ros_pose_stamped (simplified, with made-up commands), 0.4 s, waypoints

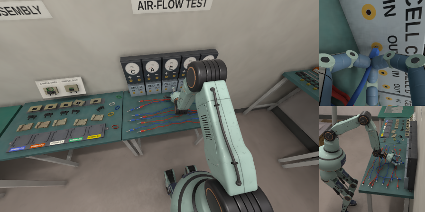R 638 -33 45, 94 -11 -33, 17 -68 71, 3, tips 0 -11 133, 7 4 133, -9 5 134. Base. Head -10 54. Camera 46 197 693, 58 -10 -81, -17 -98 0
pose: {position: {x: 0.6377, y: -0.0326, z: 0.0452}, orientation: {x: 0.759, y: 0.294, z: 0.513, w: 0.271}}
gripper: {position: 0.0032}
thumb: {thumb_x: 0.0000, thumb_y: -0.0110, thumb_z: 0.1330}
index: {index_x: 0.0067, index_y: 0.0038, index_z: 0.1326}
middle: {middle_x: -0.0087, middle_y: 0.0052, middle_z: 0.1338}
base: {forward: 0.0000, left: 0.0000, turn_left: 0.000}
head: {pan: -0.175, tilt: 0.943}

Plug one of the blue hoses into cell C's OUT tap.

pose: {position: {x: 0.6448, y: -0.0329, z: 0.0453}, orientation: {x: 0.760, y: 0.294, z: 0.513, w: 0.271}}
gripper: {position: 0.0000}
thumb: {thumb_x: 0.0000, thumb_y: -0.0061, thumb_z: 0.1305}
index: {index_x: 0.0021, index_y: 0.0011, index_z: 0.1289}
middle: {middle_x: -0.0018, middle_y: 0.0014, middle_z: 0.1292}
base: {forward: 0.0001, left: 0.0000, turn_left: 0.000}
head: {pan: -0.177, tilt: 0.940}
